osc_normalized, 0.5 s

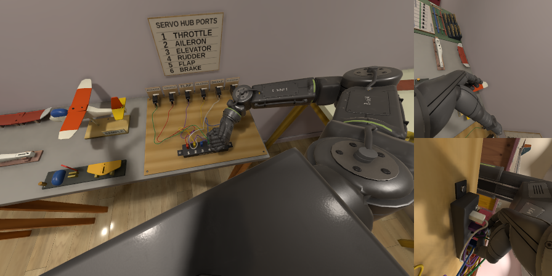R 318 -128 46, 22 84 -50, -97 25 -2, 3, tips 14 27 90, 15 48 92, 5 37 53, -9 37 47, -18 35 43. L 461 211 361, 68 -69 -25, -56 -71 43, 81, tips 13 10 103, 18 -89 104, 3 -89 105, -11 -90 102, -24 -88 86. Base. Head -26 60. Camera 112 -29 490, 44 -21 -87, -43 -90 0

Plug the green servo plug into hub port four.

[0.013, -0.006, 0.001, 0.020, -0.019, -0.006, 1.00, 0.000, 0.000, 0.000, 0.000, 0.000, 0.000, 0.000, 0.000, 0.000, 0.000, 0.000, 0.000, 0.000, 0.000, 0.000, 0.000, 0.000, 0.000, 0.000, 0.000, 0.000, -1.00, 0.000, 0.000, 0.000, 0.000, 0.000, 0.000, 0.000, 0.000, 0.000, 0.000, 0.000, 0.000, 0.000, 0.000, 0.000, 0.000, 0.000, 0.000, 0.000, 0.000]
